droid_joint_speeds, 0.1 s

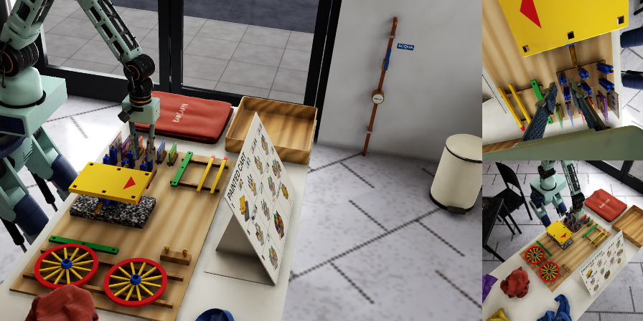R joints 9 26 -4 113 2 40 77, 465 -93 123, 0 -1 -100, -100 1 0, 30. Torso joints 364. Base. Camera 955 -1403 1070, -12 81 -57, 98 19 7

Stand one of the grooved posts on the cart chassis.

[0.00, -0.01, 0.00, 0.01, 0.00, 0.00, 0.00, 0.78, 0.000, 0.000, 0.000, 0.00]
